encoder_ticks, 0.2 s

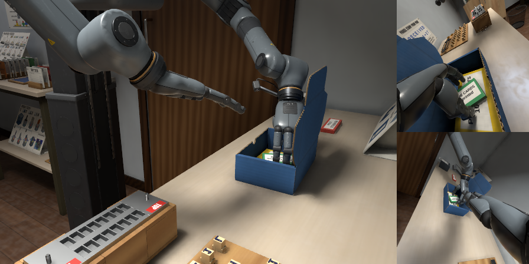R joints -17 102 -40 125 22 11 32, 369 -301 171, 11 13 -99, 63 75 17, 28, tips 58 103 74, 33 142 96, 6 153 101, -22 144 97. L joints 49 23 -77 73 77 -36 -31, 522 -62 43, -1 0 -100, -15 99 0, 68, tips 17 -5 123, 27 -88 125, 6 -91 125, -16 -88 121. Torso joints 819. Base. Camera 577 -831 376, -32 88 -34, 94 33 -1
1859,3203,1591,3468,2301,2169,2417,28,58,103,74,33,142,96,6,153,101,-22,144,97,2607,2314,1170,2883,2920,1642,1696,68,17,-5,123,27,-88,125,6,-91,125,-16,-88,121,819,0,0,2048

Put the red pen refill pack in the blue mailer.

1855,3204,1595,3469,2303,2168,2415,29,58,103,74,33,142,96,6,153,102,-22,145,97,2634,2363,1166,2969,2902,1622,1764,67,17,-5,123,27,-88,125,6,-88,125,-16,-88,121,818,0,0,2048
